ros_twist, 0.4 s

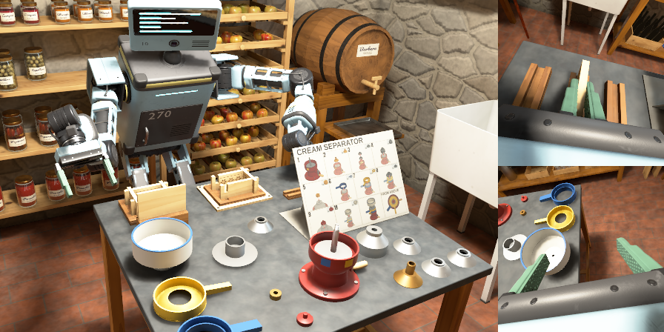R 705 -453 249, 75 12 -65, 15 -99 0, 110. L 539 480 59, 1 80 -60, 100 -1 0, 11. Base. Camera 1888 -671 892, -77 45 -44, 49 87 5

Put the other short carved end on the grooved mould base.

right_twist: {linear: {x: 0.000, y: 0.000, z: 0.000}, angular: {x: 0.00, y: 0.00, z: 0.00}}
right_gripper: {position: 0.110}
left_twist: {linear: {x: 0.000, y: -0.003, z: 0.049}, angular: {x: 0.00, y: 0.00, z: -0.03}}
left_gripper: {position: 0.000}
cmd_vel: {linear: {x: 0.000, y: 0.000}, angular: {z: 0.000}}
